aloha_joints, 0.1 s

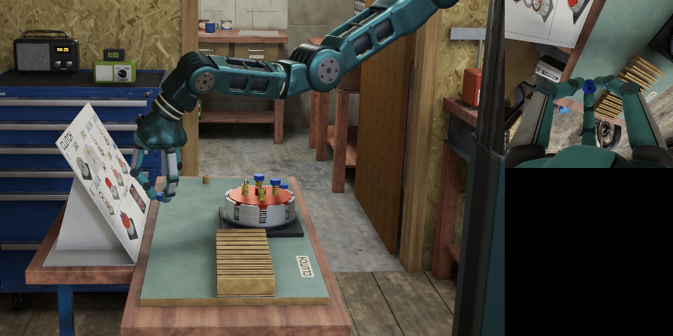R joints -31 55 44 -20 -64 -148, 631 296 157, -1 0 -100, -100 -4 1, 18, tips 0 -16 152, 15 9 152, -15 9 152. Torso joints 775. Base. Camera 440 1655 597, 1 -96 -27, -100 -2 2
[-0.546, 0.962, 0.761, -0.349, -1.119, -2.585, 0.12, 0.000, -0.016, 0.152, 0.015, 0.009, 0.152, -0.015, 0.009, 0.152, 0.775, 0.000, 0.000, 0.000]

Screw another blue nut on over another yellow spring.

[-0.546, 0.963, 0.746, -0.351, -1.108, -2.580, 0.02, 0.000, -0.005, 0.147, 0.001, 0.000, 0.145, -0.001, 0.000, 0.145, 0.796, 0.000, 0.000, 0.000]
